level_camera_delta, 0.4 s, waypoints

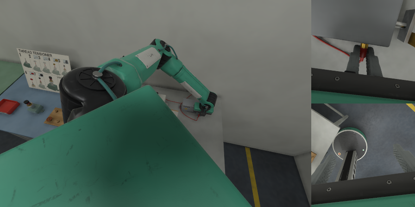R 531 250 -96, 0 100 0, 54 0 -84, 110. L 293 800 455, 3 99 14, 97 0 -23, 13. Base. Head 57 56. Camera 846, 0 83 56, 100 0 0

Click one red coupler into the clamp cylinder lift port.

R500500500500500500500 L502500511500500500488 B500500500
